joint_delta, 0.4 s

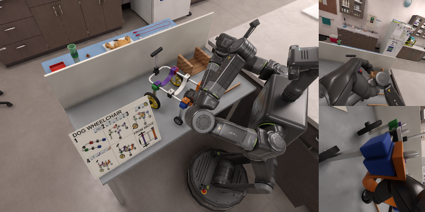R joints 93 12 -115 103 63 -99 98, 414 -98 114, -21 -45 -87, 96 -25 -10, 32, tips 14 23 124, 24 67 125, 6 71 125, -10 43 56, -22 42 51. L joints 109 18 -52 107 85 -76 104, 314 -117 597, -20 -76 -61, -97 25 0, 48, tips 15 -15 124, 24 -79 125, 6 -79 126, -10 -40 66, -22 -39 60. Torso joints 389. Base. Camera 288 759 1179, 23 -55 -81, -90 -43 3

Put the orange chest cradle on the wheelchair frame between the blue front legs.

R500500500500499501500506t500497500i500503500m500503500r500500500l500500500 L500500500500500500500501t500500500i500500500m500500500r500500500l500500500 B500500500
